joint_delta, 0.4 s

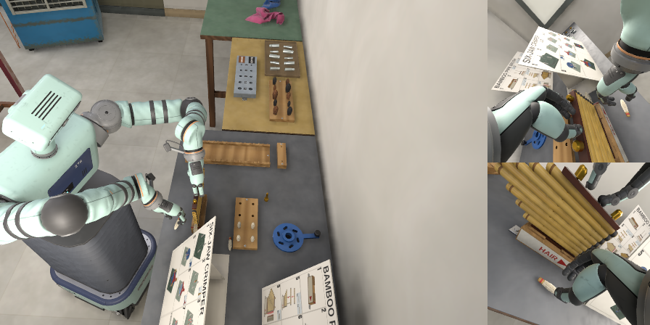R joints 139 26 -113 115 86 -67 142, 456 62 53, -1 3 -100, 100 10 0, 24, tips 13 21 104, 18 58 106, 3 58 105. L joints 77 59 -30 114 116 -105 48, 512 133 172, -4 4 -100, -64 77 6, 20, tips 13 -23 105, 18 -54 105, 3 -56 105. Torso joints 139. Base. Camera 837 -374 1063, -20 59 -78, 93 37 5

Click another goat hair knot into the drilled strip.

R469498493503441510499499t500500500i500500500m500499500 L496498495500496498499504t500500500i500492502m500500500 B500500500
